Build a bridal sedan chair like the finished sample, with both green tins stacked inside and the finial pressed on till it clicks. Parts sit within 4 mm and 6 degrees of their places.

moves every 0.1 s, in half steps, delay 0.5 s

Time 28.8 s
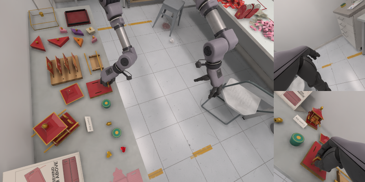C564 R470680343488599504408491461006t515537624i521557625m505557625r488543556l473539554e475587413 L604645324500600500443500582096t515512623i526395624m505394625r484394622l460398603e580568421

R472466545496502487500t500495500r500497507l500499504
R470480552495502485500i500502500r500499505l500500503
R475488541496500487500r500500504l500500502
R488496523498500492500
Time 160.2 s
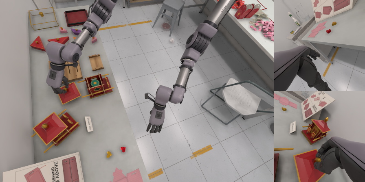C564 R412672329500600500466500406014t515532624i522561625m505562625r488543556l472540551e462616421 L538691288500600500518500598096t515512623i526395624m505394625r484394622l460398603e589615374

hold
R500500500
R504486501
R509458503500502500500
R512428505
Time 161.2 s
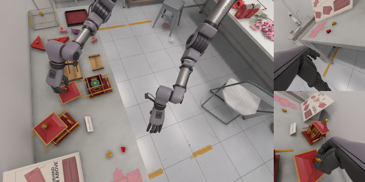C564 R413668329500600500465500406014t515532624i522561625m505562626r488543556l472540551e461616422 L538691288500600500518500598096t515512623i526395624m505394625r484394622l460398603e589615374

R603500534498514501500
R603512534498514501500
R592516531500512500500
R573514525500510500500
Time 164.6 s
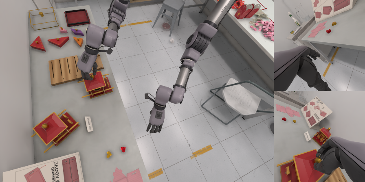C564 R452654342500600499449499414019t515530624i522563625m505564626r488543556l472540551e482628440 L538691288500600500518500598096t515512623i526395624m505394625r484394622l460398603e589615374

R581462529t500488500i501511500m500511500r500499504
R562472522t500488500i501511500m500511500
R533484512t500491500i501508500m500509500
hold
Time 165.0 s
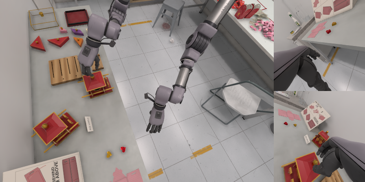C564 R459641345499600498449498414040t515520624i523574625m505575626r488542561l473538556e490631437 L538692288500600500518500598096t515512623i526395624m505394625r484394622l460398603e589615374

Ri500502500r500500501
hold
hold
hold
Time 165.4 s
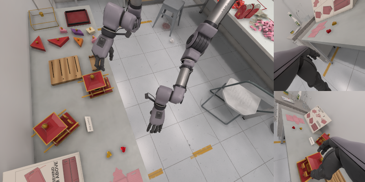C564 R474634350499600498449498414065t515507625i524587625m505587626r489540565l473538559e509634432 L538691288500600500518500598096t515512623i526395624m505394625r484394622l460398603e589615374

hold
hold
hold
hold
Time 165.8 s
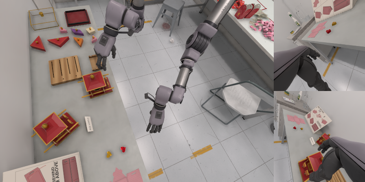C564 R475633350500600499449498414075t515501625i525591625m505592626r489540566l473538559e512634431 L538691288500600500518500598096t515512623i526395624m505394625r484394622l460398603e589615374

hold
hold
hold
hold
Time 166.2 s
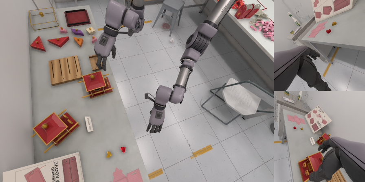C564 R475633350500600499449499414075t515501625i525591625m505592626r489540566l473538559e512634431 L538691288500600500518500598096t515512623i526395624m505394625r484394622l460398603e589615374

hold
hold
hold
hold
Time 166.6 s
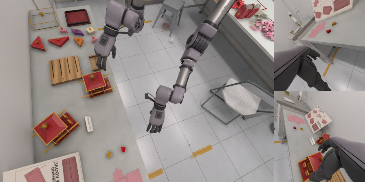C564 R475633350500600499449499414075t515501625i525591625m505592626r489540566l473538559e512634431 L538691288500600500518500598096t515512623i526395624m505394625r484394622l460398603e589615374

done
